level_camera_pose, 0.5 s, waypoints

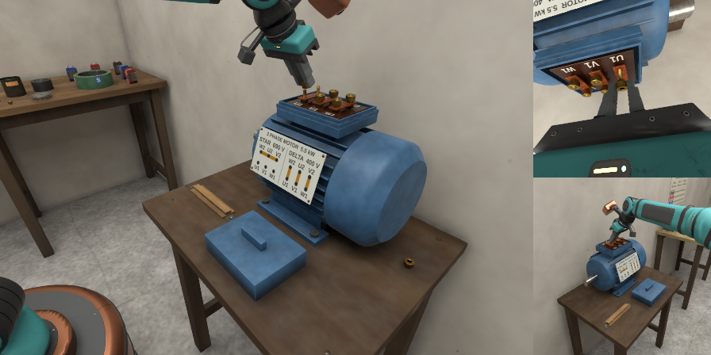R 80 156 669, 43 83 37, -66 0 75, 18. Base. Camera 489, -1 52 86, 100 1 0
R520539417543583537434500575018 B500500500

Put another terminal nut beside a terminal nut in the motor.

R520543417543583537434500575000
